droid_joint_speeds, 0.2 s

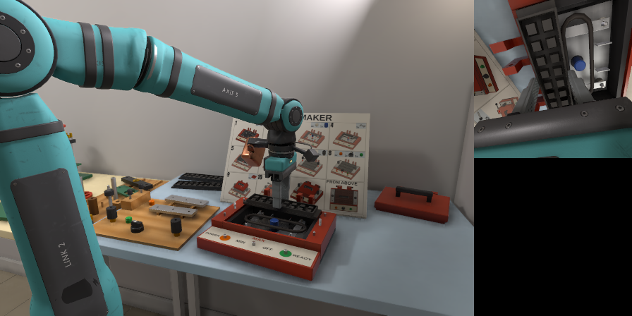R joints 43 -12 120 0 72 -113, 397 -315 70, 0 0 -100, -94 35 0, 50. Camera -349 -310 368, 96 14 -24, 14 -99 -2

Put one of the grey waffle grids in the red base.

[-0.04, -0.02, 0.03, -0.08, -0.06, 0.06, 0.77]
